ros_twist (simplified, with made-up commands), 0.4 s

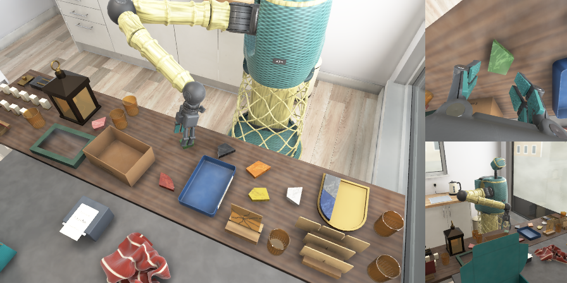R 616 -346 62, 19 -23 -95, 78 63 0, 71. Base. Camera 1332 -11 1002, -60 -17 -78, -25 97 -2

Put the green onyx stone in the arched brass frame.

twist: {linear: {x: 0.003, y: 0.000, z: -0.044}, angular: {x: 0.00, y: 0.00, z: 0.00}}
gripper: {position: 0.058}
cmd_vel: {linear: {x: 0.000, y: 0.000}, angular: {z: 0.000}}
